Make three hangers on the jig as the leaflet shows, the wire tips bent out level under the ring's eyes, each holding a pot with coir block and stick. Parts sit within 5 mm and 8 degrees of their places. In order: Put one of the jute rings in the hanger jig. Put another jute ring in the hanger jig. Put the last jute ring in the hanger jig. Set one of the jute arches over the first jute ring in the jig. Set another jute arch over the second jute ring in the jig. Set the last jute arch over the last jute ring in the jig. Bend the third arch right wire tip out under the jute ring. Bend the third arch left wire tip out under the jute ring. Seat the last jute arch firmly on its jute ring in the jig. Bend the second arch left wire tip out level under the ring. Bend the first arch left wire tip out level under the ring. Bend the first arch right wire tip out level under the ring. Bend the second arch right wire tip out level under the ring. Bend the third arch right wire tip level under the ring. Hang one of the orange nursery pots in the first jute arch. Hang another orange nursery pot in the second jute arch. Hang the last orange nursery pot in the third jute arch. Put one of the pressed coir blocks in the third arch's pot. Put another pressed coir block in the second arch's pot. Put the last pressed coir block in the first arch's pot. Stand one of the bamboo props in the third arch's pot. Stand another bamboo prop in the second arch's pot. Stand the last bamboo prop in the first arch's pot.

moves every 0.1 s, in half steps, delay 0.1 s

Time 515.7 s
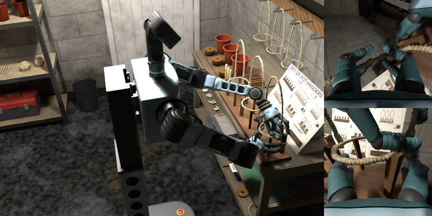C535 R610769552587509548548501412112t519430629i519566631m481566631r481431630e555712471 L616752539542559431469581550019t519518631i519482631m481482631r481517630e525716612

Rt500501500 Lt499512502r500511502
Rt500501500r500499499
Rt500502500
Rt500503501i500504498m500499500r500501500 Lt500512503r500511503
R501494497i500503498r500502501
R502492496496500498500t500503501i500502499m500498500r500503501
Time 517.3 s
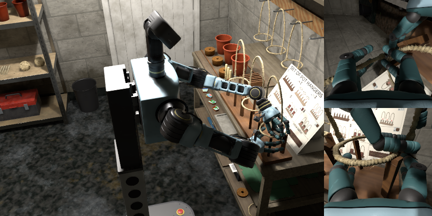C535 R610768551588509547548494412106t519436631i519558633m481564631r481435631e556710470 L616752539542559431469581550018t518517631i519482631m481482631r481515630e525716612

Ri500517493 Lr500517504
Ri500518493 Lr500518504
Ri500517493 Lr500520504
Ri500518492
Lt500515502r500521504
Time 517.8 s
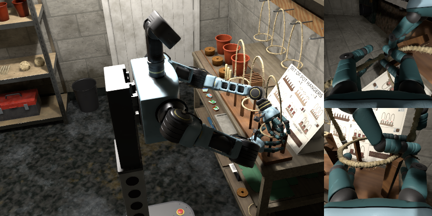C535 R610768551588509547548493412109t519436631i519562632m481564631r481435631e556710470 L616751539542558431470581550019t518517631i519482631m481482631r481514630e525716612

Rt500501501i500506498m500497501r500503501 Lr500522504
R502494496496500498500t500505502i500495502m500491503r500509503 L495520503r500523504
R502494496497500499500t500511503i500486503m500483504r500517504 L495518503r500524504
R502494499500500500500t500519503i500473503m500471504r500529504 L495516503r500524503
R501494502t500517502i500477501m500474502r500526502 L496512505t500515501r500523502
R499498503501500502500t500518500i500474498m500472498r500528498 L496512505
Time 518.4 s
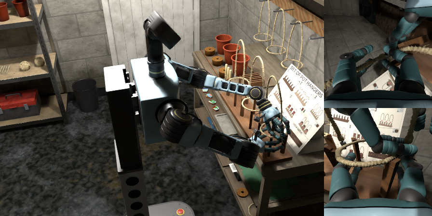C535 R610767550588508547547494412075t519451635i519542636m481543636r481457636e556710470 L616751539542559431470581550021t518520631i519482631m481482631r481518631e525716612

R499500505502500503500t500505499i500493498m500493498r500508498 L495510508t501512501
R500500504504502502500t500493499i500512499m500512499r500489499 L495510508t500504501i500503500m500503499r500504501
R499498503504502502500t500487498i500521499m500521499r500479499 L495510508t500493498i500511496m500511495r500488496
Rt500498497i500513497m500511497r500489497 Lt500486495i500519492m500520491r500477491
Rt500491496i500523495m500516497r500484497 Lt500487495i500521490m500520490r500476489
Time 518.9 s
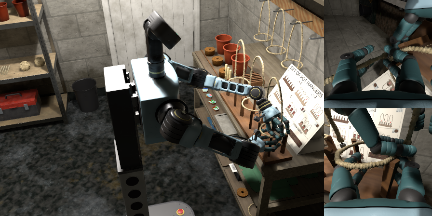C535 R610767550588508546547496412065t519454634i519535635m481539634r481461634e556710470 L616751539542559431469581550017t519518630i519485630m481485630r481518631e525716612

R498496504501500502500t500483496i500529493m500517497r500483497 Lt500506503i500491503m500490503r500507502
Rt500480497i500529494 L497498499t500511505m500487505
Rt500485497i500520495m500509499 Lt500513506
Rt500491498i500514496 Lt500512504r500508503
Rt500496499 Lt500511503r500509503
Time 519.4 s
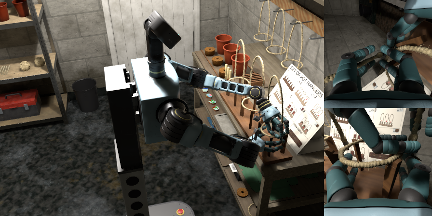C535 R610767551588509547547497412110t519435629i519561630m481559631r481441631e556710470 L616751540542559431469581550014t519514630i519484630m481484630r481513629e525716613

Rt500499500r500499500 Lt500511502r500509503
Rt500501500i500510497 Lr500510503
Rt500503501i500509497 Lt500510502r500510503
Rt500503501 Lr500511503
Rt500504501i500508497 Lt500509502r500511503
